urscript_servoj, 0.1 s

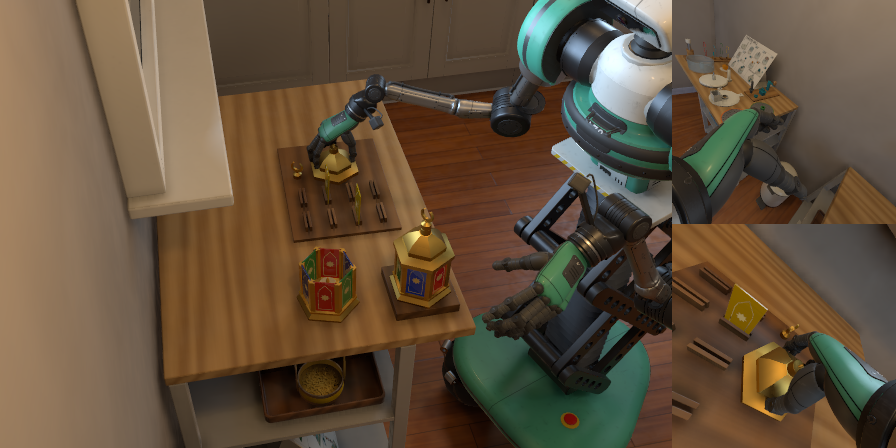R joints -3 17 42 96 30 -65 -20, 375 -556 40, 0 0 -100, 94 -34 0, 76, tips 15 2 125, 24 93 126, 6 93 125, -10 40 64, -21 39 57. L joints 24 12 4 132 12 -88 70, 534 217 392, 59 -56 -58, -70 -71 -3, 96, tips 15 12 123, 21 -106 124, 4 -106 125, -13 -107 122, -28 -104 102. Torso joints 277. Base. Camera 1137 772 1298, -36 -62 -70, -86 50 -1
servoj([-0.0516, 0.2937, 0.7307, 1.6747, 0.5229, -1.1389, -0.3439]) # right
rq_move(53) # right
set_thumb([0.015, 0.002, 0.125]) # right
set_index([0.024, 0.093, 0.126]) # right
set_middle([0.006, 0.093, 0.125]) # right
set_ring([-0.010, 0.040, 0.064]) # right
set_little([-0.021, 0.039, 0.057]) # right
servoj([0.4210, 0.2075, 0.0654, 2.3125, 0.2157, -1.5289, 1.2244]) # left
rq_move(0) # left
set_thumb([0.015, 0.012, 0.123]) # left
set_index([0.021, -0.106, 0.124]) # left
set_middle([0.004, -0.106, 0.125]) # left
set_ring([-0.013, -0.107, 0.122]) # left
set_little([-0.028, -0.104, 0.102]) # left
set_torso([0.277])
set_base([0.000, 0.000, 0.0000])

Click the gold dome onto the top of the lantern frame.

servoj([-0.0517, 0.3104, 0.7407, 1.7259, 0.5255, -1.1963, -0.3181]) # right
rq_move(93) # right
set_thumb([0.016, 0.020, 0.125]) # right
set_index([0.023, 0.084, 0.126]) # right
set_middle([0.006, 0.084, 0.125]) # right
set_ring([-0.010, 0.040, 0.061]) # right
set_little([-0.020, 0.040, 0.055]) # right
servoj([0.4201, 0.2077, 0.0670, 2.3135, 0.2170, -1.5290, 1.2239]) # left
